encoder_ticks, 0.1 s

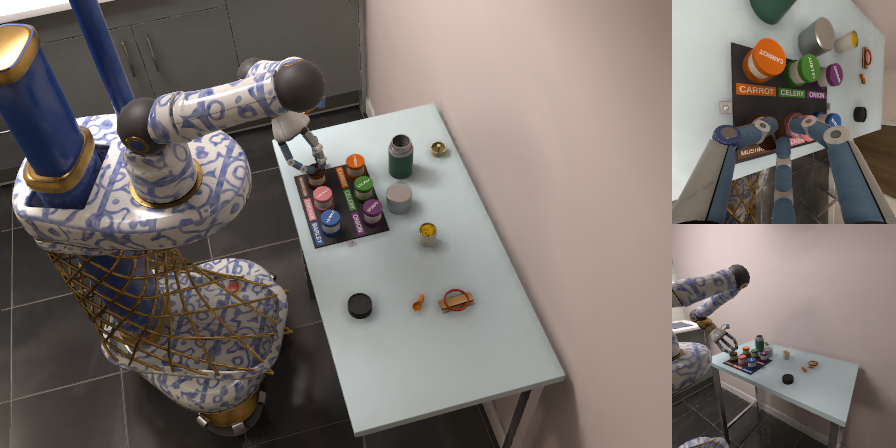R joints 2 68 63 139 75 -95 47, 362 156 817, 55 -34 -76, -12 -94 33, 17, tips 0 -17 147, 14 8 147, -15 8 147. Torso joints 521. Camera 634 -973 2139, -12 58 -80, 99 13 -6
2072,2824,2766,3630,2900,962,2584,17,0,-17,147,14,8,147,-15,8,147,521

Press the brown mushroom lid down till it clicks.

2060,2844,2736,3621,2874,969,2596,17,0,-17,147,14,8,147,-15,8,147,521
